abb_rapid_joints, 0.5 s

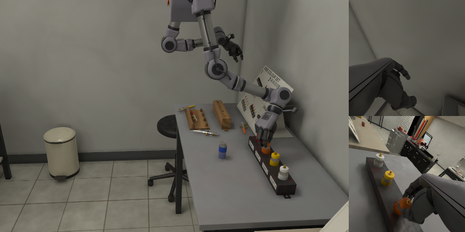R joints 7 16 64 -12 -98 142, 319 -514 90, 3 -10 -99, -82 -57 3, 23, tips 9 28 123, 22 65 126, 5 67 126, -12 43 56, -28 41 51. L joints -23 1 124 -14 -58 63, 388 297 252, 36 -30 -88, -64 -77 0, 28, tips 15 -17 125, 23 -76 126, 5 -43 74, -11 -40 66, -27 -38 59. Torso joints 718. Base. Camera -218 -1799 826, 8 91 -42, 100 -9 1
T_ROB_R: MoveAbsJ [6.5,16.3,64.0,-11.7,-98.4,142.2], vmax, fine, tool0;
T_ROB_R: g_MoveTo 22.9;
T_ROB_R: Set_thumb [9.1,28.2,123.2];
T_ROB_R: Set_index [22.0,64.9,125.9];
T_ROB_R: Set_middle [5.0,67.4,126.0];
T_ROB_R: Set_ring [-11.8,43.2,55.6];
T_ROB_R: Set_little [-27.8,40.5,50.9];
T_ROB_L: MoveAbsJ [-22.9,1.3,124.0,-14.4,-58.4,63.2], vmax, fine, tool0;
T_ROB_L: g_MoveTo 28.0;
T_ROB_L: Set_thumb [15.3,-16.7,124.6];
T_ROB_L: Set_index [23.1,-75.9,126.0];
T_ROB_L: Set_middle [5.0,-43.4,74.0];
T_ROB_L: Set_ring [-11.3,-40.2,65.9];
T_ROB_L: Set_little [-27.1,-37.8,59.1];
Set_torso [717.7];
Set_base [0.0,0.0,0.0];

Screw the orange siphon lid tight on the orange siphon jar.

T_ROB_R: MoveAbsJ [12.7,18.2,56.6,-1.2,-103.0,151.7], vmax, fine, tool0;
T_ROB_R: g_MoveTo 7.8;
T_ROB_R: Set_thumb [17.8,58.6,111.2];
T_ROB_R: Set_index [20.0,44.7,117.9];
T_ROB_R: Set_middle [5.0,47.4,117.5];
T_ROB_R: Set_ring [-11.6,43.3,55.6];
T_ROB_R: Set_little [-27.6,40.6,50.9];
T_ROB_L: MoveAbsJ [-22.9,1.9,124.1,-14.1,-58.6,63.5], vmax, fine, tool0;
T_ROB_L: g_MoveTo 27.8;
T_ROB_L: Set_thumb [15.2,-16.8,124.6];
T_ROB_L: Set_index [23.3,-76.3,126.0];
T_ROB_L: Set_middle [5.0,-43.2,73.4];
T_ROB_L: Set_ring [-11.4,-40.6,65.8];
T_ROB_L: Set_little [-27.1,-37.8,59.2];
Set_base [0.2,-0.1,0.0];
